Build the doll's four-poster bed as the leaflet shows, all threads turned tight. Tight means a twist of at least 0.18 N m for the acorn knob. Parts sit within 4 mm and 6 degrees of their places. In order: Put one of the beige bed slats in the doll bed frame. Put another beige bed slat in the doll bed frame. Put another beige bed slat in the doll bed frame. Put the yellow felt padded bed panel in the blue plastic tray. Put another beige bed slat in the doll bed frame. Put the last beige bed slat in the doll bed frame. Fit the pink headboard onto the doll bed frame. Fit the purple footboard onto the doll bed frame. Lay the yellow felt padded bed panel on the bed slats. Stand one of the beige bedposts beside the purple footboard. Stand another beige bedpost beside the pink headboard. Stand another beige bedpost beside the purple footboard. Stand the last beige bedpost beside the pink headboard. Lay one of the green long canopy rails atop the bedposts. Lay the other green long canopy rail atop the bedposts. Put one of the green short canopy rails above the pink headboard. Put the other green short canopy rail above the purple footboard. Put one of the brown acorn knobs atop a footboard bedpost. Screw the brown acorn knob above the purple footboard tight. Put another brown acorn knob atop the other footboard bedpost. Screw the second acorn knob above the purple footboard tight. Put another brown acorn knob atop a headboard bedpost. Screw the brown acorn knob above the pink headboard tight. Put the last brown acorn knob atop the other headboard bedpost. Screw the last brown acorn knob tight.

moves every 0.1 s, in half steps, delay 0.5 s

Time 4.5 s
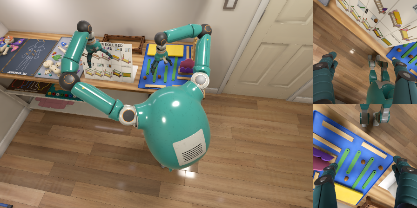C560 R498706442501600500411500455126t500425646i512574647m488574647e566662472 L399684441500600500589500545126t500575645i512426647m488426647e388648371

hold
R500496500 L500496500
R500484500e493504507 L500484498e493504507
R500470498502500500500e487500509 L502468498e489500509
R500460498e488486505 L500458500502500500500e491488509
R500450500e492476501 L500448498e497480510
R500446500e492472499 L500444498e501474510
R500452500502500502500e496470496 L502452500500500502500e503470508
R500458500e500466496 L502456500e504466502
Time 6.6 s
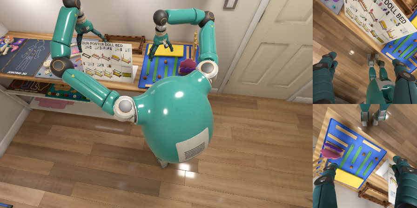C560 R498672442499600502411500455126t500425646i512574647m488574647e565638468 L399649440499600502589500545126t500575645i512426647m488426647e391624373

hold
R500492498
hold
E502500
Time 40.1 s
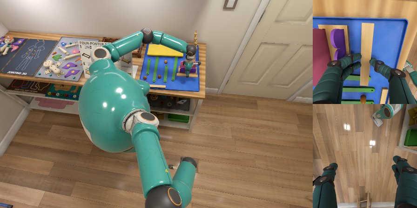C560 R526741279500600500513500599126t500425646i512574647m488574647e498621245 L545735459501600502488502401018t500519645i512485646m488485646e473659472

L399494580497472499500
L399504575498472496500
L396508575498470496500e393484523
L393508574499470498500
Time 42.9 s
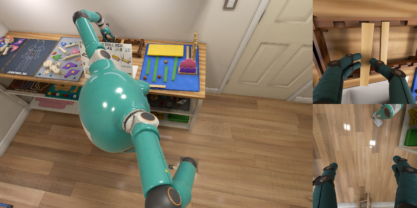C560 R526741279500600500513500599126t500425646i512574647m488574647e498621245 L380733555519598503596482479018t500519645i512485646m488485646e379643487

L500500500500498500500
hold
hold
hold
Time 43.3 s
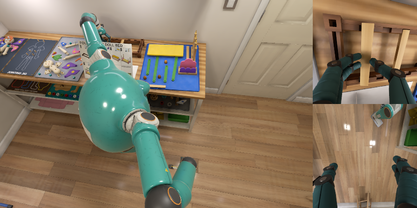C560 R526741279500600500513500599126t500425646i512574647m488574647e498621245 L374736557520598503597481484018t500519645i512485647m488485646e382651489

L498500501
hold
L498506501
L499510498
L501510497
L500508496
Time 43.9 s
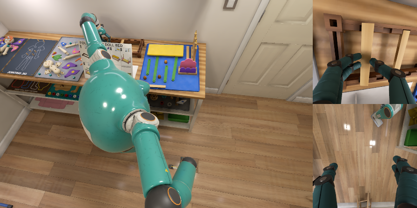C560 R526741279500600500513500599126t500425646i512574647m488574647e498621245 L374736557520598503597481485018t500519645i512485647m488485646e382651489

L499506498496502500500
L498506501494500501500
L498506501492500502500
L498504501492500502500
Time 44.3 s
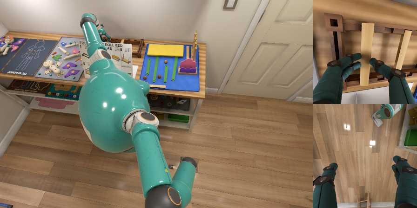C560 R526741279500600500513500599126t500425646i512574647m488574647e498621245 L373738557520598503597481485018t500519645i512485647m488485646e382652489

L498504501
L498502501500500504500
L500504500502500513500
L503506501503500521500
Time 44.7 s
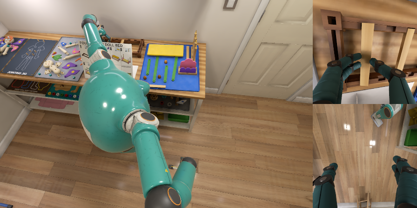C560 R526741279500600500513500599126t500425646i512574647m488574647e498621245 L373739557519598499597481485018t500519645i512485647m488485646e384657491

L504510500504500527500
L506510499503500525500
L504506500502500514500
hold
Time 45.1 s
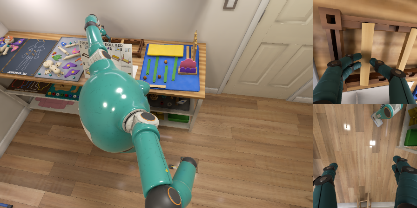C560 R526741279500600500513500599126t500425646i512574647m488574647e498621245 L373740557515599498598485485018t500520645i512485646m488485646e386657491

hold
Lt500480492i500516494m500516494
Lt500493498i500506498m500506498
L502504499t500501500i500499500m500499500
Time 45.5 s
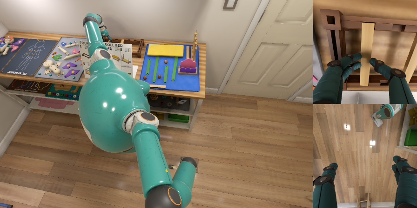C560 R526741279500600500513500599126t500425646i512574647m488574647e498621245 L374741557500600500599501485018t500520645i512485646m488485646e387650491

Lt500502500i500498500m500498500
Lt500503500i500497500m500497500
Lt500504500i500496500m500496500
Lt500506500i500492500m500492500
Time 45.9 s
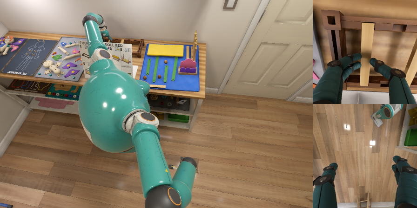C560 R526741279500600500513500599126t500425646i512574647m488574647e498621245 L374741557499600501599502485018t500520646i512485647m488485646e387650491

Lt500503500
Lt500501500i500495500m500495500
Lm500498500
hold
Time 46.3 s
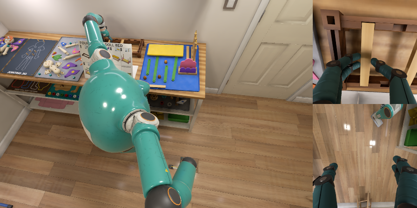C560 R526741279500600500513500599126t500425646i512574647m488574647e498621245 L374742557499600501599501485024t500523646i512482647m488482647e387650491

L500498500
L502496499
hold
L500494500
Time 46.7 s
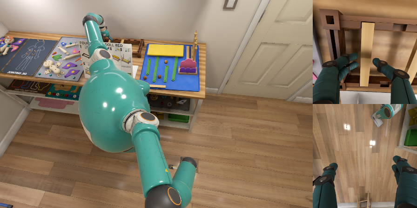C560 R526741279500600500513500599126t500425646i512574647m488574647e498621245 L374742557499600501599501485035t500527646i512475647m488475647e387650491

L500482500
L500466500
L501456502
L500454500
L500472500
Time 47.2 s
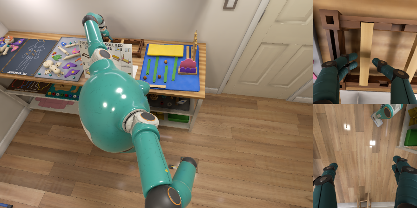C560 R526741279500600500513500599126t500425646i512574647m488574647e498621245 L374741557499600500599501485035t500527646i512475647m488475647e386649491

L500490500
hold
hold
hold
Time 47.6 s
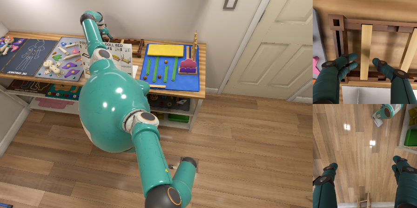C560 R526741279500600500513500599126t500425646i512574647m488574647e498621245 L374734557499600501599501485035t500527646i512475647m488475647e384644489

B499496499
B497488498
B495480497
B494473496
B494470495
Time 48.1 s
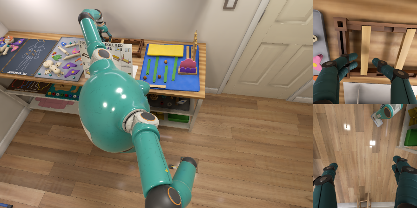C560 R526741279500600500513500599126t500425646i512574647m488574647e498621245 L374731557499600500599501485035t500527646i512475647m488475647e383643488

B493469495
B493472495
B494476496
B496482497
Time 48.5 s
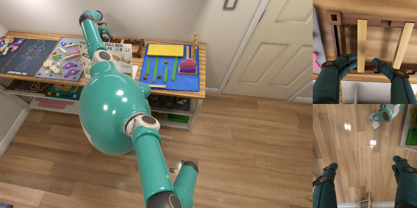C560 R528741271500600500514501599126t500425646i512574647m488574647e500621237 L378731550499600500599501485035t500527646i512475647m488475647e387643482

B498490498
hold
hold
hold
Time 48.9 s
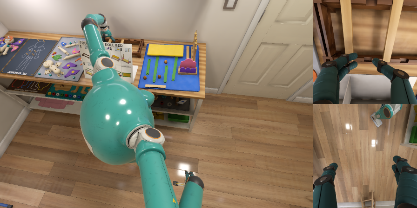C560 R531741258500600500515500599126t500425646i512574647m488574647e502621225 L385731539499600501599501483035t500527646i512475647m488475647e393643470

hold
hold
hold
hold
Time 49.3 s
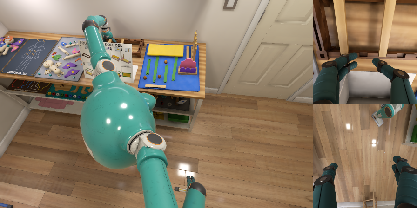C560 R531741255500600500515500599126t500425646i512574647m488574647e503621222 L387731537499600501598501483035t500527646i512475647m488475647e394643468

L528502497500492500500t500499500i500501500
L561500491500484500500t500493498i500505499m500505499
L591500485500476500500t500497500i500503500m500503500
L610502482500468500500t500491497i500507498m500507498
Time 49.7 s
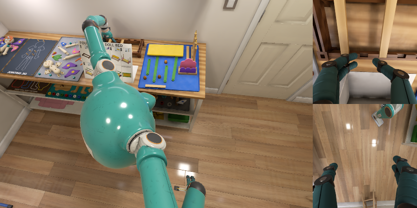C560 R531741255500600500515500599126t500425646i512574647m488574647e503621222 L387731537499600501599501483035t500527646i512475647m488475647e394643468

L621504481500466500500t500501500i500500501m500500501
L621504481498466501500i500499500m500499500
L620504474498464501500t500504502
L619504468500462500500t500502501m500499500
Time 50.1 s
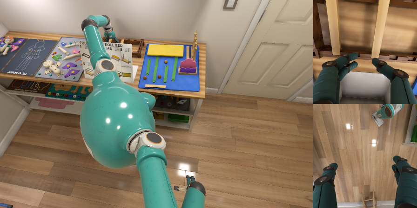C560 R531741255500600500515500599126t500425646i512574647m488574647e503621222 L398732535499600500600501494028t500522645i512478646m488477646e394641468

L614504459500462500500
L609504450499460498500e534490509
L604506440499458498500
L598508429498458501500
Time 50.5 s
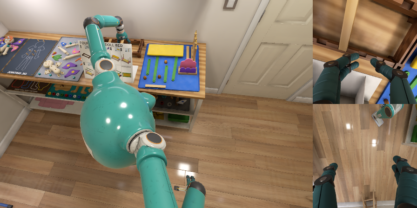C560 R531741255500600500515500599126t500425646i512574647m488574647e503621222 L424733531499600500598501519028t500523645i512478646m488478646e399640469

L588510417498458501500
L579510410500458500500
L571510403500458500500
L565510399498458501500e530488502
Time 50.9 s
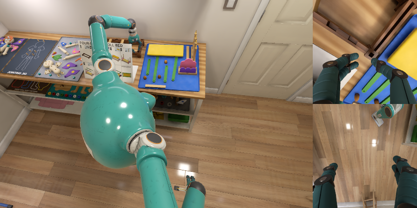C560 R531741255500600500515500599126t500425646i512574647m488574647e503621222 L449734520499600500588501547029t500523645i512478646m488478646e406639471

L561510396497458499500
L556510395498458501500
L547510390498460501500
L541510387500462500500
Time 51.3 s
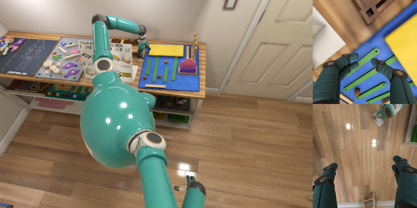C560 R531741255500600500515500599126t500425646i512574647m488574647e503621222 L467736501499600500570501571029t500523645i512478646m488478646e412637472

L532510382500462500500e549492499
L525510383497464499500e553492498
L518510387497466499500
L512512397498470501500
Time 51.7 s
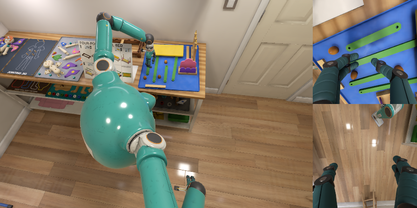C560 R531741255500600500515500599126t500425646i512574647m488574647e503621222 L479738478499600499546501589029t500523645i512478646m488478646e420636472

L506522425498478501500
L504528455498486501500
L502518481
L500506496
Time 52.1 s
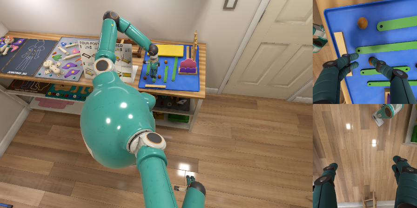C560 R531741255500600500515500599126t500425646i512574647m488574647e503621222 L486741453500600499521501598029t500523645i512478646m488478646e431635472

hold
hold
hold
hold
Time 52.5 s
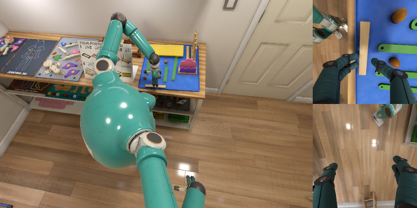C560 R531741255500600500515500599126t500425646i512574647m488574647e503621222 L487745441499600498510502599029t500523645i512478646m488478646e439638472

L501500502
hold
L501500502
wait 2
L499516503
L498530505
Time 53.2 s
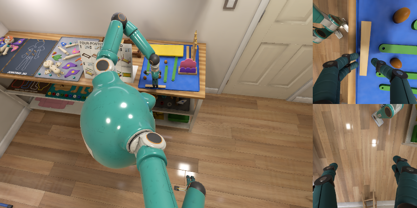C560 R531741255500600500515500599126t500425646i512574647m488574647e503621222 L487745441500600498510502599029t500523645i512478646m488478646e439638472

L499526503
L501516502
L502506508
L502502517e497494499
L502500521
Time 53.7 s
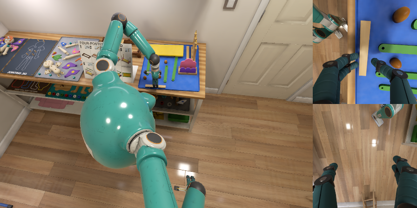C560 R531741255500600500515500599126t500425646i512574647m488574647e503621222 L487748442500600498510502599029t500523645i512478646m488478646e440640472

L502500521
L501502515
L501500506
L500500496
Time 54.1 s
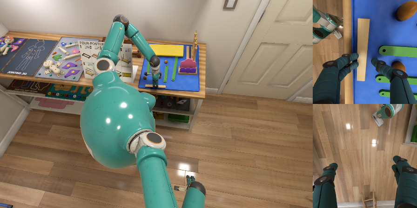C560 R531741255500600500515500599126t500425646i512574647m488574647e503621222 L487750444499600498510502599029t500523645i512478646m488478646e440640472

L498500488
L497504490
L499508498
L500510500
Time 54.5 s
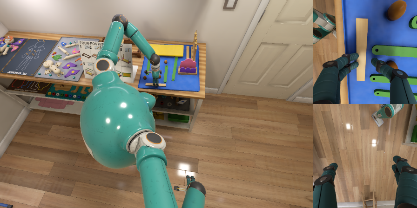C560 R531741255500600500515500599126t500425646i512574647m488574647e503621222 L487750447500600498510502599029t500523645i512477646m488478646e439640472

L500510500
hold
hold
Lt500497500i500504500m500504500
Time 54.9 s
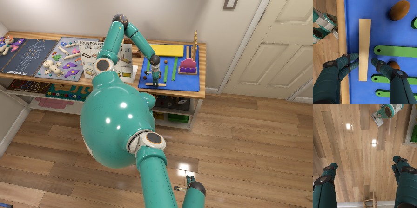C560 R531741255500600500515500599126t500425646i512574647m488574647e503621222 L487751446499600498510502599029t500523645i512477646m488478646e440641472

Lt500496500
Li500504500m500505500
Lt500495500i500505500m500505500
Lt500495500m500505500
